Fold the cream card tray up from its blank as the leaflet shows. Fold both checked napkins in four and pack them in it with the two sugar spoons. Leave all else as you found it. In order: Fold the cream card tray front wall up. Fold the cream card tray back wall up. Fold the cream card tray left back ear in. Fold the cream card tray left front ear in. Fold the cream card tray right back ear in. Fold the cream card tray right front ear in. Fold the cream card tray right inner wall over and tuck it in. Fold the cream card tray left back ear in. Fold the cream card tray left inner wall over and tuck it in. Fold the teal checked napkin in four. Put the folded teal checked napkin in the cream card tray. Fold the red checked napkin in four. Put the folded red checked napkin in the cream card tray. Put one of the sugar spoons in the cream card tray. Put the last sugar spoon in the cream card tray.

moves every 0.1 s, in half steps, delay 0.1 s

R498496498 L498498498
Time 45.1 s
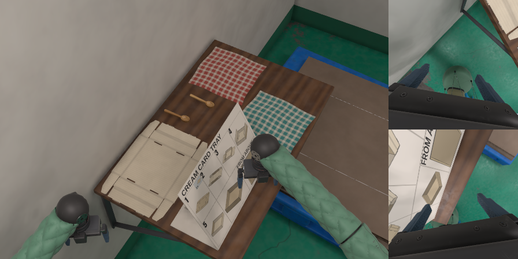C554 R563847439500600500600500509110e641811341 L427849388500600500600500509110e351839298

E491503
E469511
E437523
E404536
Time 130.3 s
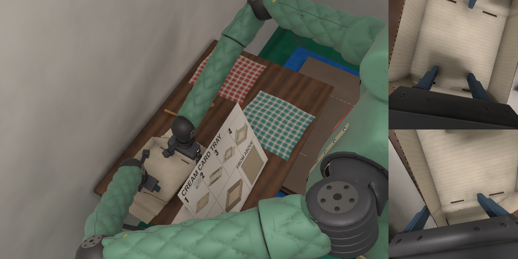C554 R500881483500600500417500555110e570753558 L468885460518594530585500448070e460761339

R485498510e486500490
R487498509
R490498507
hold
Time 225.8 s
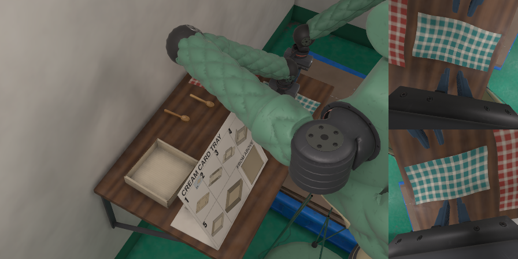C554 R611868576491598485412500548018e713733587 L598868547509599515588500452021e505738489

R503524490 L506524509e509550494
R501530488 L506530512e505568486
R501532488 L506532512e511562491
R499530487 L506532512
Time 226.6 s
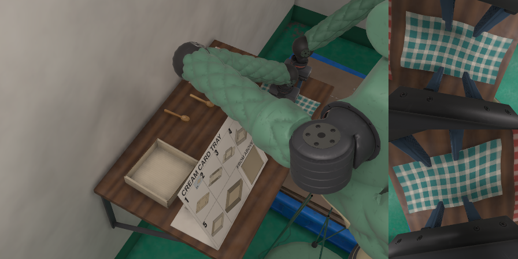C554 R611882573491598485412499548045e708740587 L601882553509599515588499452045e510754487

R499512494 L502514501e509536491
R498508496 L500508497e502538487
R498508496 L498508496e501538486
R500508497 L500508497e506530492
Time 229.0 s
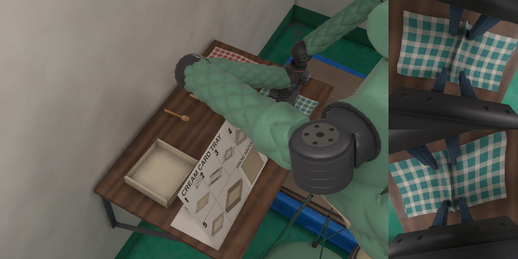C554 R611886572491598485412500548025e706743587 L601886553509598515588500452026e510762484

L499498494500500500497
R500500497500500500497
L501500496500500500497
R501500498502500501497
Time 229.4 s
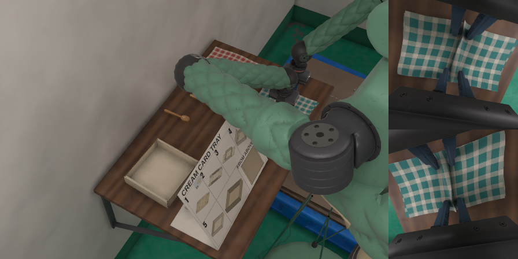C554 R611886572492598484412500548020e705743587 L601886553509598515588500452020e510762484

L500500497500500500497
R502500497501500498497
L500500497500500500497
R500500497500500500497
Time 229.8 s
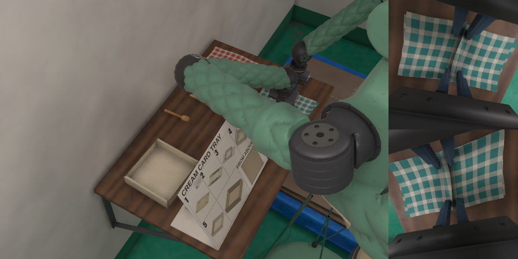C554 R611886572492599485412500548015e705743587 L601886553508598515588500452014e510762484

L501500496500500500497
R502500497500500500497
L501498496500500500497
R501500496500500500497
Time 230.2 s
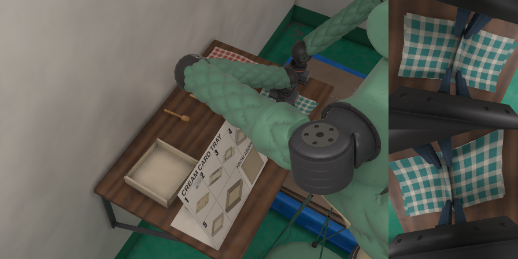C554 R611886572492598485412500548008e706743587 L601886553508598515588500452011e510762484

hold
R500500497
hold
L498500496500500500496
L498500496500500500508
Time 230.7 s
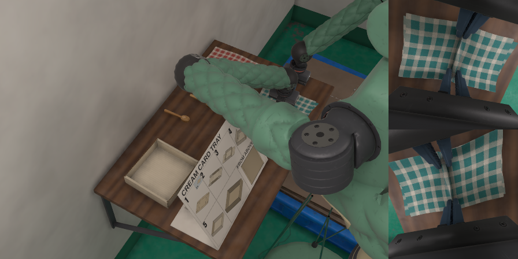C554 R611886572492598485412500548002e706743587 L601886553509598515588500452010e510762484

L500500497500500500508
hold
L500498497500500500508
hold
hold
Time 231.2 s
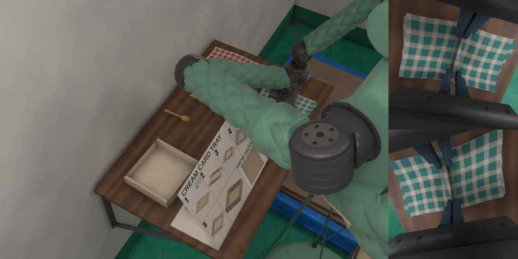C554 R611886572492598485412500548002e706743587 L601886553509598515588499452011e510762484

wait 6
R500500497500500500497 L500500497500500500505
hold
hold
R500500497502500501505 L500500497500500500505
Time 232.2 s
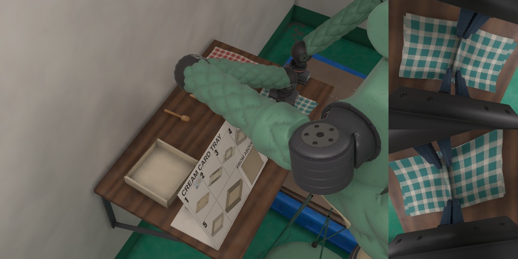C554 R611886572492598484412500548002e705743587 L601886553509598515588499452010e510762484

L500498497
R500498497
R500496497 L500496497
R500494497 L500492497
R500488497 L500488497
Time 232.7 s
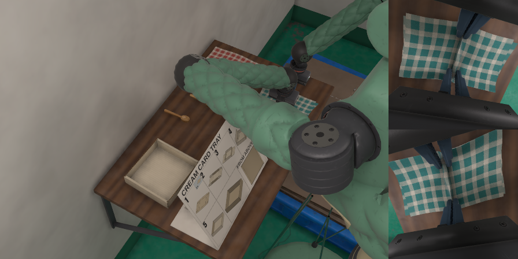C554 R611886572491598485412499548002e706743587 L601886553509599515588499452010e509762484

R501482496 L501482496500500500505
R501474496 L501476496
R502470497 L501470496
R501466498e498486503 L501466496e501482508
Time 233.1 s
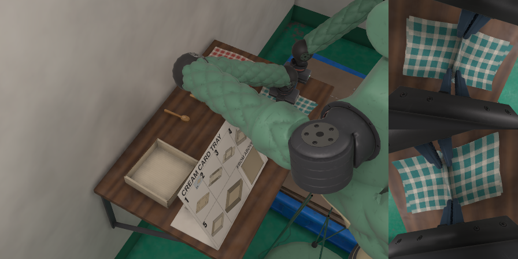C554 R611882572491598485412499548002e708740587 L601882553509599515588499452010e508759484

R500466497 L500466497
R498464499 L501464498
R501468498 L500468497
R500478497 L500478497
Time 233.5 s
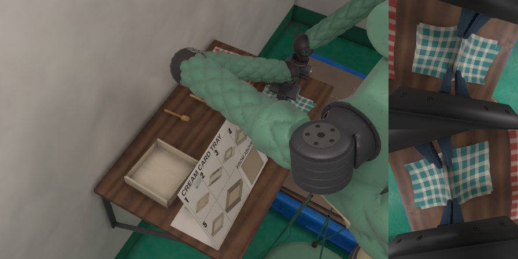C554 R611875572491598485412499548002e711737587 L601875553509598515588499452010e506754485

R501490496 L500490497
hold
hold
hold
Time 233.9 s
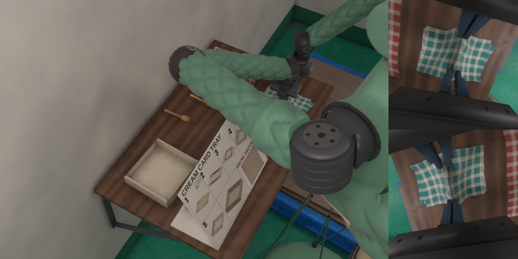C554 R611874572491598485412499548002e711736587 L601874553509599515588499452010e506754485

R500498497500500500538
hold
hold
hold
hold
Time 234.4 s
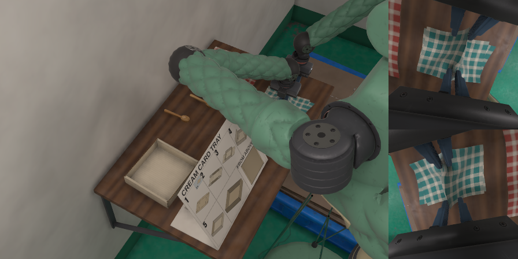C554 R611874572491598485412499548040e711736587 L601874553509599515588499452010e506754485

hold
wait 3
R500500497
R500502497
R501506496
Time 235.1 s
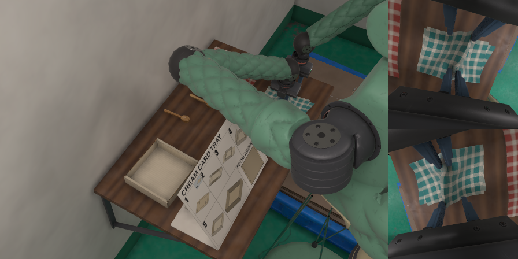C554 R611875572491598485412499548040e711737587 L601874553509599515588499452010e506754485

R501510496
R500512497
R500514497
R500510497
